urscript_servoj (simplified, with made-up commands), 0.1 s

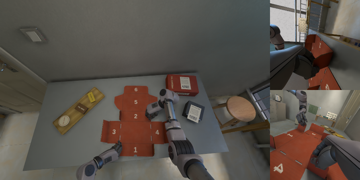R joints 25 -4 58 40 -102 -85, 427 -110 62, -33 9 -94, -7 99 12, 0, tips 16 40 123, 21 53 126, 5 51 125, -11 49 121, -28 48 109. L joints -40 -2 118 58 -52 -137, 244 126 63, 70 -9 -70, 6 100 -7, 0, tips 19 -44 122, 21 -56 122, 5 -55 119, -13 -70 122, -33 -71 109. Torso joints 592. Base. Head 0 63. Camera 223 0 905, 45 0 -89, 0 -100 0
right: servoj([0.4389, -0.0720, 1.0148, 0.6996, -1.7779, -1.4767])
right: rq_move(255)
right: set_thumb([0.016, 0.040, 0.123])
right: set_index([0.021, 0.053, 0.126])
right: set_middle([0.005, 0.051, 0.125])
right: set_ring([-0.011, 0.049, 0.121])
right: set_little([-0.028, 0.048, 0.109])
left: servoj([-0.7014, -0.0333, 2.0560, 1.0125, -0.9111, -2.3896])
left: rq_move(255)
left: set_thumb([0.019, -0.044, 0.122])
left: set_index([0.021, -0.056, 0.122])
left: set_middle([0.005, -0.055, 0.119])
left: set_ring([-0.013, -0.070, 0.122])
left: set_little([-0.033, -0.071, 0.109])
set_torso([0.592])
set_base([0.000, 0.000, 0.0000])
set_head([-0.0013, 1.1011])

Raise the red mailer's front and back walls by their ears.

right: servoj([0.2842, -0.0809, 1.2624, 0.6717, -1.7445, -1.5279])
right: set_thumb([0.019, 0.068, 0.110])
right: set_index([0.019, 0.033, 0.117])
right: set_middle([0.005, 0.043, 0.121])
right: set_ring([-0.011, 0.045, 0.120])
right: set_little([-0.028, 0.047, 0.109])
left: servoj([-0.6165, -0.0907, 2.0491, 0.8311, -1.0658, -2.1644])
left: set_thumb([0.023, -0.069, 0.108])
left: set_index([0.020, -0.045, 0.117])
left: set_middle([0.005, -0.046, 0.114])
left: set_ring([-0.013, -0.071, 0.122])
left: set_little([-0.033, -0.072, 0.109])
set_torso([0.591])
